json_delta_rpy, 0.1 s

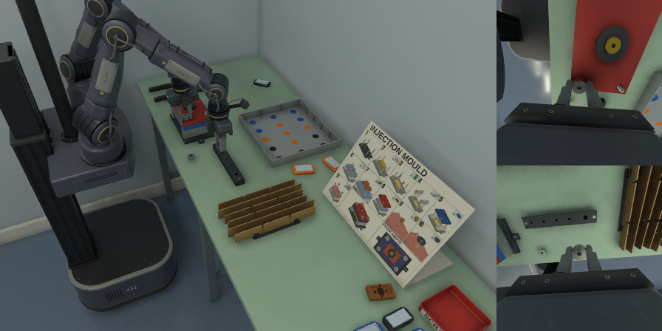R 428 -365 160, 0 0 -100, 0 -100 0, 25. L 385 -93 113, 0 0 -100, 100 4 0, 26. Base. Camera 67 -1402 1058, 30 68 -67, 91 -41 0

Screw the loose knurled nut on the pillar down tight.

{"right": {"grip": 0.00}, "left": {"rotation": {"roll": -0.1, "pitch": -0.1, "yaw": -11.8}, "grip": 0.00}}
